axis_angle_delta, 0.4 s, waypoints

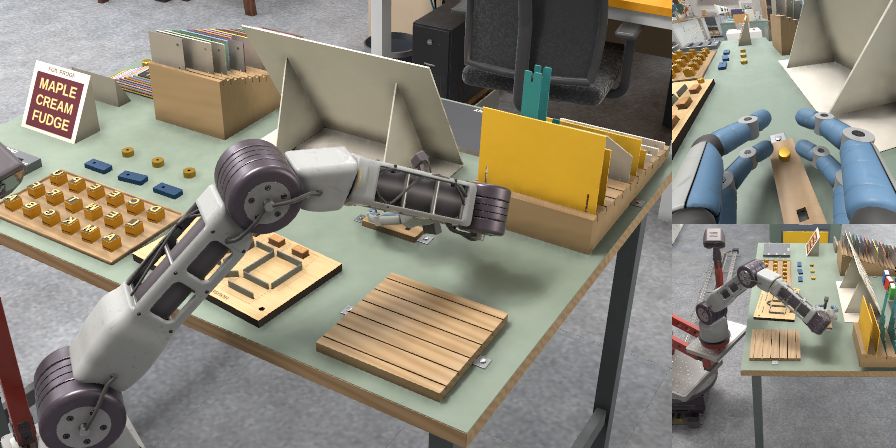R 908 110 896, -18 93 -33, 98 19 -1, 23, tips 18 -20 147, 18 20 147, -18 20 147, -18 -20 147. Base. Camera 124 -1143 1758, 41 75 -53, 87 -50 -3

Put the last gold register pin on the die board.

position: 0.4 -0.2 -0.5; rotation: -0.90 -0.23 0.36 26.7; gripper: 2.3; thumb: 0.0 0.0 0.0; index: 0.0 0.0 0.0; middle: 0.0 0.0 0.0; ring: 0.0 0.0 0.0
base: 0.0 0.0 0.0
